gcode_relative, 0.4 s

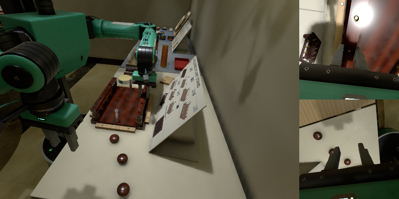R 567 -456 188, 0 0 -100, -99 -17 0, 43. L 602 -25 83, 0 0 -100, -96 -26 0, 26. Base. Camera 844 -610 514, -28 76 -58, 93 37 5

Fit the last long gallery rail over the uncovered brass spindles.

T2 G91 G1 X-0.1 Y0.4 Z-0.3 A-0.1 B0.1 C-0.1 S39.5
